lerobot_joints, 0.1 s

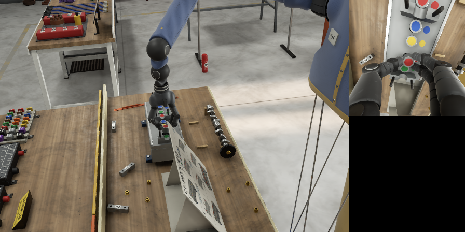R joints 98 46 -123 104 -63 -1 -42, 725 -331 153, 0 -1 -100, -99 -14 0, 19, tips 0 -20 176, 15 21 178, -15 22 178. Torso joints 889. Base. Camera 873 1090 1081, -12 -84 -52, -98 17 -5
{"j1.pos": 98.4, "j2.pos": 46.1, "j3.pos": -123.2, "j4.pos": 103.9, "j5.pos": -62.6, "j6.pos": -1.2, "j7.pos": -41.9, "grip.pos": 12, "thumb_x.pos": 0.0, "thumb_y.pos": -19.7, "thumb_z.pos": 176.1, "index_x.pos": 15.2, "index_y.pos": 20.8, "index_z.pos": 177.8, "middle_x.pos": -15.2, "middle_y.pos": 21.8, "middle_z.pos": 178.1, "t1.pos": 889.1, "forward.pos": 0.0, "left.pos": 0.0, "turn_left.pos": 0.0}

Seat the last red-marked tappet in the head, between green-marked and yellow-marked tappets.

{"j1.pos": 98.1, "j2.pos": 45.8, "j3.pos": -123.2, "j4.pos": 103.8, "j5.pos": -62.5, "j6.pos": -1.3, "j7.pos": -41.8, "grip.pos": 2, "thumb_x.pos": 0.0, "thumb_y.pos": -3.3, "thumb_z.pos": 169.6, "index_x.pos": 15.2, "index_y.pos": 8.3, "index_z.pos": 173.8, "middle_x.pos": -15.2, "middle_y.pos": 8.0, "middle_z.pos": 173.3, "t1.pos": 889.1, "forward.pos": 0.0, "left.pos": 0.0, "turn_left.pos": 0.0}
